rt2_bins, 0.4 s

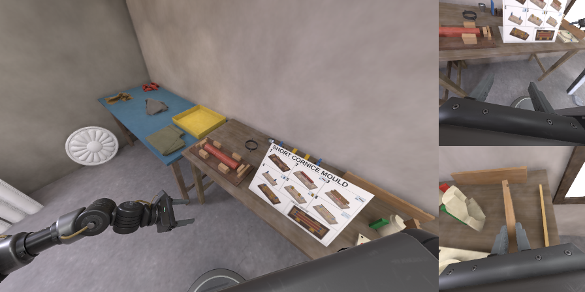R 32 -847 59, 61 -52 -59, -65 -76 1, 17. L 392 48 181, 14 -79 -59, -98 -18 0, 72. Base. Camera 130 -19 774, 70 -16 -69, -23 -97 0

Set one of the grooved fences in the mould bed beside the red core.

0 133 129 169 128 127 128 255 128 128 128 128 128 128 87 128 128 128
